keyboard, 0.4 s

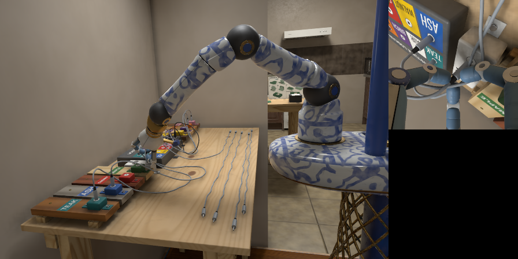R -208 320 1002, -37 71 60, -55 35 -76, 13, tips 0 -12 133, 16 9 132, -11 7 133. Base. Camera 395, -1 23 97, 100 6 0

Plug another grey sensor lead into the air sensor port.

> x13 thumb 0 2 -1 index -4 -2 -2 middle 2 -1 -2
